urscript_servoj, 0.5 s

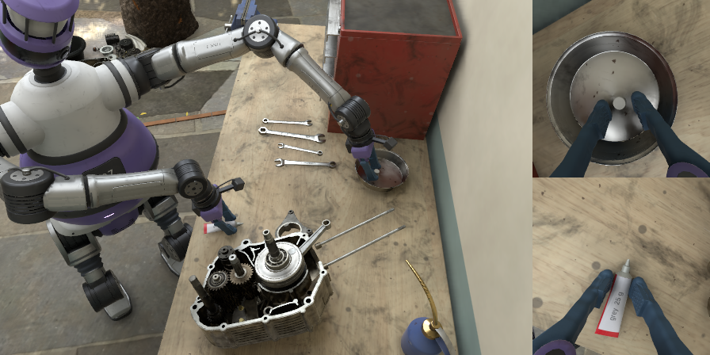R joints 103 -13 -109 65 -75 56 -162, 505 193 19, 19 31 -93, 85 -52 0, 23. L joints -58 128 29 61 -69 50 33, 617 614 33, 35 23 -91, 55 -84 0, 28. Torso joints 181. Camera 1068 -105 961, -51 38 -77, 61 79 -1
servoj([1.7990, -0.2320, -1.9022, 1.1378, -1.3145, 0.9729, -2.8321]) # right
rq_move(195) # right
servoj([-1.0209, 2.2416, 0.5093, 1.0650, -1.2030, 0.8666, 0.5802]) # left
rq_move(183) # left
set_torso([0.181])

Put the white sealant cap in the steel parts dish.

servoj([1.8196, -0.2191, -1.8866, 1.1545, -1.3069, 0.9862, -2.8286]) # right
rq_move(157) # right
servoj([-0.9916, 2.2330, 0.5166, 1.0791, -1.2196, 0.8932, 0.5853]) # left
